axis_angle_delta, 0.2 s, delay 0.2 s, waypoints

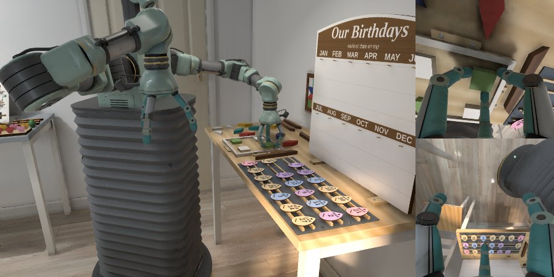R 276 -354 257, 0 0 -100, 0 100 0, 142, tips 0 -82 147, 71 41 147, -71 41 147. L 494 245 29, 2 -4 -100, 96 -27 3, 51, tips 0 34 146, 29 -17 147, -28 -16 147. Base. Camera 604 -1030 468, -28 91 -31, 96 28 -4

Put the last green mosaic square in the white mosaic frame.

right position: 0.0 0.0 0.0
left position: 0.0 0.0 -0.5; gripper: 4.7; thumb: 0.0 -0.1 0.0; index: -0.3 0.1 0.0; middle: 0.3 0.2 0.0
base: 0.0 0.0 -0.1
